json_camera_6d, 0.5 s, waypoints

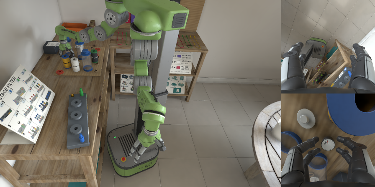R -662 -324 1620, -7 73 68, -84 33 -44, 46, tips 18 -31 147, 18 31 147, -18 31 147, -18 -31 147. L 29 256 819, -8 73 68, -81 35 -47, 126, tips 18 74 147, 18 -74 147, -18 -74 147, -18 74 147. Base. Camera 965, 8 -73 -68
{"right": {"position": [-0.662, -0.324, 1.620], "rotation": [0.545, 0.597, -0.589, -0.835, 0.327, -0.442], "gripper": 0.046, "thumb": [0.018, -0.031, 0.147], "index": [0.018, 0.031, 0.147], "middle": [-0.018, 0.031, 0.147], "ring": [-0.018, -0.031, 0.147]}, "left": {"position": [0.029, 0.256, 0.819], "rotation": [0.577, 0.590, -0.564, -0.813, 0.350, -0.465], "gripper": 0.126, "thumb": [0.018, 0.074, 0.147], "index": [0.018, -0.074, 0.147], "middle": [-0.018, -0.074, 0.147], "ring": [-0.018, 0.074, 0.147]}, "base": [0.000, 0.000, 0.000]}

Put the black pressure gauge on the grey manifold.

{"right": {"position": [-0.662, -0.318, 1.626], "rotation": [0.546, 0.599, -0.586, -0.835, 0.327, -0.443], "gripper": 0.042, "thumb": [0.018, -0.029, 0.146], "index": [0.018, 0.029, 0.146], "middle": [-0.018, 0.029, 0.146], "ring": [-0.018, -0.029, 0.146]}, "left": {"position": [0.029, 0.256, 0.819], "rotation": [0.577, 0.592, -0.563, -0.813, 0.351, -0.465], "gripper": 0.126, "thumb": [0.018, 0.074, 0.147], "index": [0.018, -0.074, 0.147], "middle": [-0.018, -0.074, 0.147], "ring": [-0.018, 0.074, 0.147]}, "base": [0.000, 0.000, 0.000]}
